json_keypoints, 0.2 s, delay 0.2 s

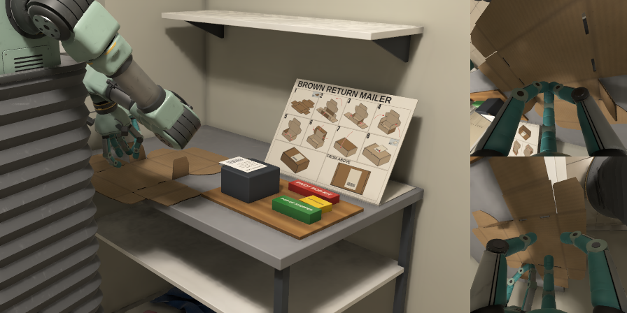R 377 -41 102, 31 -4 -95, -53 82 -21, 44, tips 0 -30 147, 26 15 147, -26 15 146. L 498 46 75, -3 -36 -93, 13 92 -36, 0, tips 0 8 147, 6 -3 147, -6 -3 147. Base. Camera -725 -1074 592, 81 50 -31, 52 -85 1
{"right": {"points": [340.1, -35.9, 216.2, 394.3, -67.3, 108.9, 360.3, -14.7, 95.5], "thumb": [0.0, -30.3, 146.6], "index": [26.1, 14.8, 146.6], "middle": [-25.6, 15.1, 146.5]}, "left": {"points": [501.2, 89.2, 186.8, 498.9, 55.1, 71.3, 496.2, 36.7, 78.6], "thumb": [0.0, 8.1, 147.1], "index": [6.4, -2.8, 147.4], "middle": [-6.3, -2.9, 147.5]}, "base": [0.0, 0.0, 0.000]}

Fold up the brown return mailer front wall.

{"right": {"points": [279.7, 13.2, 178.0, 360.1, -14.6, 87.5, 311.5, 14.9, 57.9], "thumb": [0.0, -30.4, 146.7], "index": [26.3, 14.6, 146.6], "middle": [-25.7, 14.8, 146.6]}, "left": {"points": [522.7, 97.5, 160.7, 514.5, 43.1, 53.6, 510.7, 26.5, 64.2], "thumb": [0.0, 3.0, 145.3], "index": [-0.2, 0.8, 143.7], "middle": [-0.1, 0.9, 143.8]}}
